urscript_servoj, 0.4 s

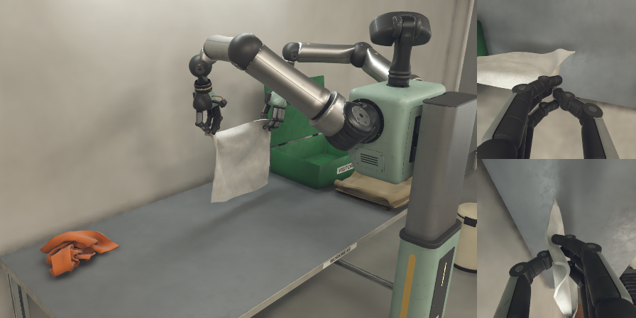R joints 112 22 -102 82 -74 24 -22, 611 -54 295, 7 25 -97, -100 8 -5, 0, tips 0 -5 143, 23 2 144, 0 13 148, -23 2 144. L joints 135 34 -135 82 -68 44 45, 607 276 347, 4 -19 -98, -1 98 -19, 0, tips 0 3 142, 23 -1 143, 0 -14 148, -23 0 143. Torso joints 746. Base. Camera -591 1358 814, 66 -68 -34, -71 -70 2
servoj([1.9600, 0.3882, -1.7755, 1.4353, -1.2926, 0.4187, -0.3858]) # right
rq_move(255) # right
set_thumb([0.000, -0.005, 0.143]) # right
set_index([0.023, 0.002, 0.144]) # right
set_middle([0.000, 0.013, 0.148]) # right
set_ring([-0.023, 0.002, 0.144]) # right
servoj([2.3569, 0.5979, -2.3558, 1.4351, -1.1919, 0.7733, 0.7825]) # left
rq_move(255) # left
set_thumb([0.000, 0.003, 0.142]) # left
set_index([0.023, -0.001, 0.143]) # left
set_middle([0.000, -0.014, 0.148]) # left
set_ring([-0.023, 0.000, 0.143]) # left
set_torso([0.746])
set_base([0.000, 0.000, 0.0000])

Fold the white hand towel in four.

servoj([2.0387, 0.2697, -1.8994, 1.3290, -1.3324, 0.5487, -0.4714]) # right
set_thumb([0.000, 0.005, 0.138]) # right
set_index([0.023, 0.002, 0.143]) # right
set_middle([0.000, 0.000, 0.143]) # right
servoj([2.2990, 0.6107, -2.3221, 1.4027, -1.2194, 0.7638, 0.7459]) # left
set_thumb([0.000, -0.005, 0.138]) # left
set_index([0.023, 0.000, 0.143]) # left
set_middle([0.000, 0.000, 0.143]) # left
set_torso([0.747])
set_base([0.000, 0.000, 0.0001])
